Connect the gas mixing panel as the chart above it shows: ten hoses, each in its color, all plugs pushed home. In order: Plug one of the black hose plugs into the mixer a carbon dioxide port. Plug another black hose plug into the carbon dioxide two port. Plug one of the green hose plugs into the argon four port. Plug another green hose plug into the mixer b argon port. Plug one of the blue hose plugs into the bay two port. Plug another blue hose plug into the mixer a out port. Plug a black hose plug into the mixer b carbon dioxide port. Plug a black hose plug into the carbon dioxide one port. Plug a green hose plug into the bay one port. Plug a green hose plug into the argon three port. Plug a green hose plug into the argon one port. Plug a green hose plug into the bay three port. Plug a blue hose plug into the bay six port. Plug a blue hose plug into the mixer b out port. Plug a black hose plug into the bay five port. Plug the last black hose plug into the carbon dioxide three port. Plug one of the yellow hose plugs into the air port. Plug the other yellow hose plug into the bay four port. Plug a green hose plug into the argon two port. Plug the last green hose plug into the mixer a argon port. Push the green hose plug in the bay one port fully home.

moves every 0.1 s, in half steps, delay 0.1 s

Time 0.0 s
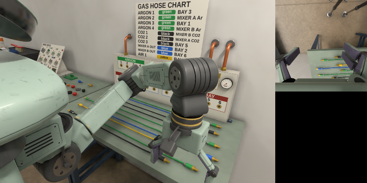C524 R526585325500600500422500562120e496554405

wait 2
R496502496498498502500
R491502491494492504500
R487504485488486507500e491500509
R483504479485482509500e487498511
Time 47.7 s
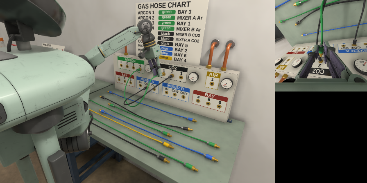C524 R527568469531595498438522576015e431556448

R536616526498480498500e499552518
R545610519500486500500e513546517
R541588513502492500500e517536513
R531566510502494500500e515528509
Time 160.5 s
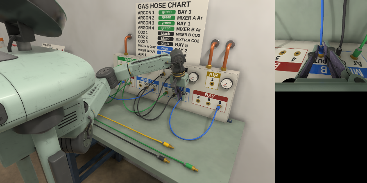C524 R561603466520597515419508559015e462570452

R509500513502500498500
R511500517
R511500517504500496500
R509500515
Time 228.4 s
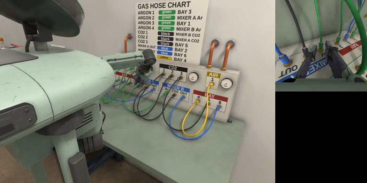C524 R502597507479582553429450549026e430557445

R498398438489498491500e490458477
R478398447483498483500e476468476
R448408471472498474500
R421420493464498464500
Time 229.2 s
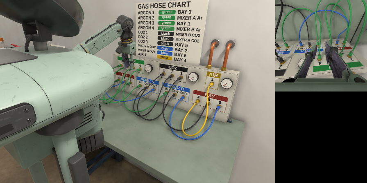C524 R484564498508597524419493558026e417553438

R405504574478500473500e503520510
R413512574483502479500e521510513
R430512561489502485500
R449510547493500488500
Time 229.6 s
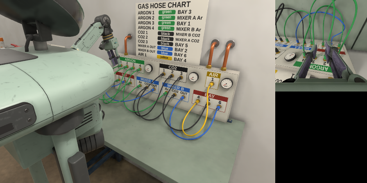C524 R467563510526596509420517558026e417557440

R472506528496500494500
R483504515498498498500
hold
hold
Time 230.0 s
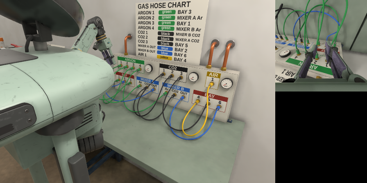C524 R457565518534594502423527557026e423556442

R500500502
hold
hold
hold
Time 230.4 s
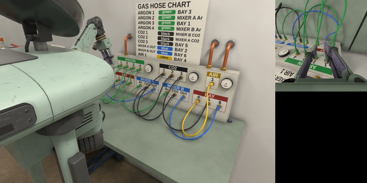C524 R457565519534594503422526557026e423556442

B500505500
B500514500
B499523501
B499530501
B499536501
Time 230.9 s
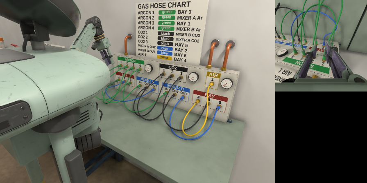C524 R454565520533594503422526557026e419556444

B499538501
B499536501
B500532501
B500524500
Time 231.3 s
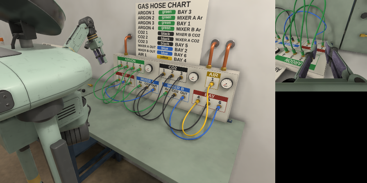C524 R440565530534594503422526556026e406556453

B500515500
hold
hold
hold
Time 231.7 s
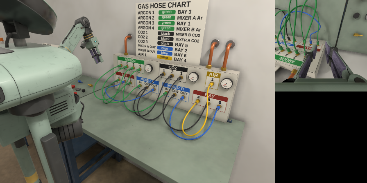C524 R434565534534594503422526556026e400556457

hold
hold
hold
R516522505498500496500
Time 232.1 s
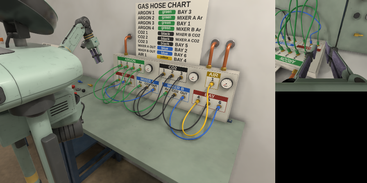C524 R434565534533594503422526556026e400556457

R535548512496500494500
R551572519493502492500
R557580520495502492500
R559584518495500492500
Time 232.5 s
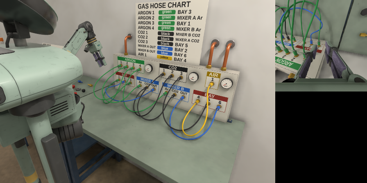C524 R440573536536593501423530556026e401562459

R553580517498500494500e501550514
R539560513e501530508
R525540508e500518506
R514522505e502514506
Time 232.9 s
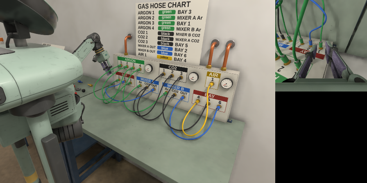C524 R451589540540592498424534556026e402572463

R508514503e502510504
R504506502
hold
hold
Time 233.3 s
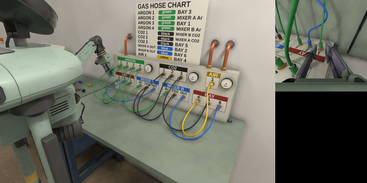C524 R453593540540592499424534556026e402574463

hold
R510520503
R520538505
R526550506498500500500
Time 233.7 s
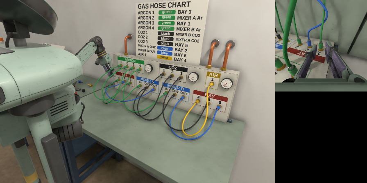C524 R454595541540592499424534556026e402574463

R522544505
R516532503
R508520501
hold
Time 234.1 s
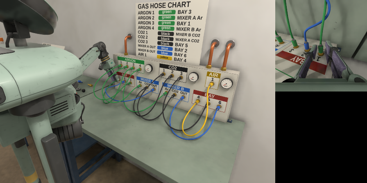C524 R458603541540592498424534555026e403580464

hold
R500500500
R500500500500500500474
hold
hold
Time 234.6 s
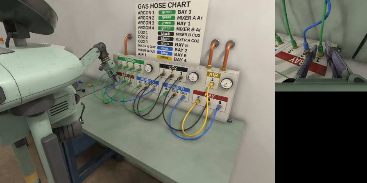C524 R458603542540592498424534555023e403581464

hold
R500500500
hold
hold
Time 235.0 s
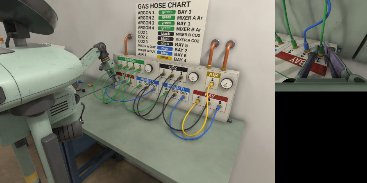C524 R458603541540592498424534555015e403581464

hold
hold
hold
R500500502
R504498504500498500500
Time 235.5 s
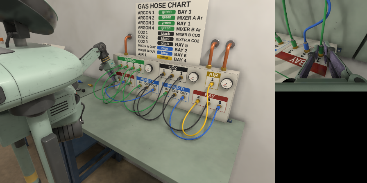C524 R458603541540592498424534555015e403581464

R507498508500496500500
R509500511
R509500513
R509500511
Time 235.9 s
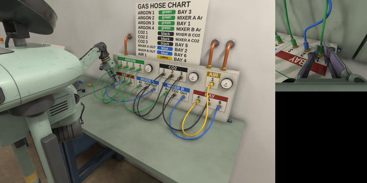C524 R459603542540592497423535554015e404580465

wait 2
R504500506502498500500
R500500502500500500511
hold
R500500500
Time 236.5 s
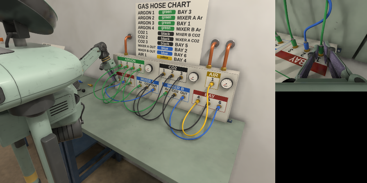C524 R459603542539592497423535554016e405580465

hold
R496494498
R482468497
R465436492e491458489
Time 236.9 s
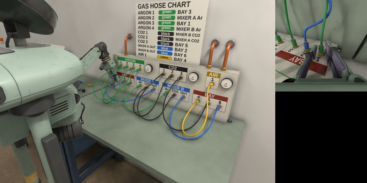C524 R459603542539592497423535554026e405580465

R451408481502500502500
R444398472504500506500
R441392462509500509500
R447394449511502511519e455430459
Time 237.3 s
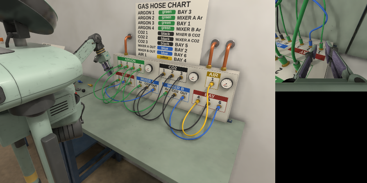C524 R450587538538592499423533555026e402570462

R467404432511502513500e447432449
R488412415511500513500e447442449
R515428401511500513500e453460455
R535442393509502513500e463466460
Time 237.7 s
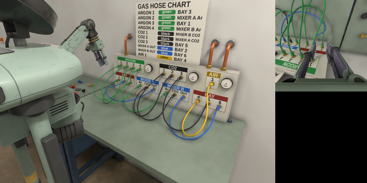C524 R442569528531595505421522557033e391558453

R553454390509502513500e478468469
R561462392507500512500e488466473
R561468394505500512500
R559468398505502510500
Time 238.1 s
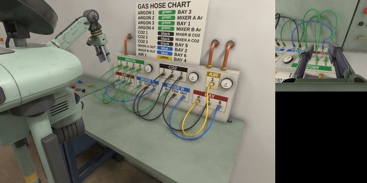C524 R450557506521597513419510558045e385551446

R552472412505502508500e518482501
R538480435502500506500e519492509
R524488462502500504500e514496507
R515494479
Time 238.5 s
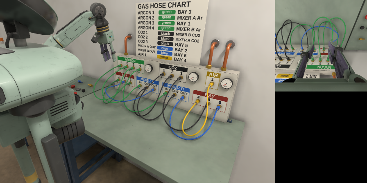C524 R461551486514597518419501559045e388546444

hold
R502500498
hold
hold
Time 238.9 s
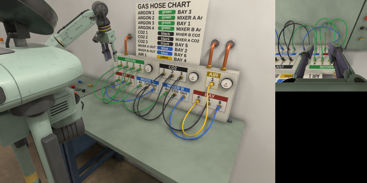C524 R463550483513597519419500559045e389545444

hold
hold
hold
hold
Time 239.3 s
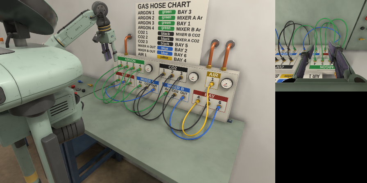C524 R463550483514597518419500559045e389545445

hold
hold
hold
hold
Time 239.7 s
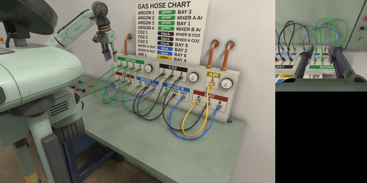C524 R463550483514597518419500559045e389545445

done
